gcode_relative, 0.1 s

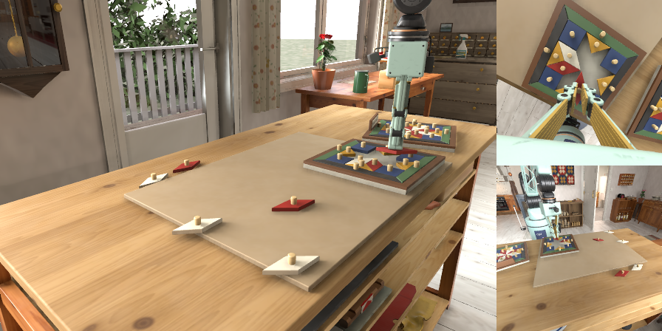R 499 173 915, 0 0 -100, 38 -93 0, 11. Camera 152 1123 1198, 63 -70 -35, -75 -67 -2

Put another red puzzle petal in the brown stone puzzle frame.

G91 G1 X0.1 Y0.5 Z-2.1 A0.0 B0.0 C0.0 S0.0
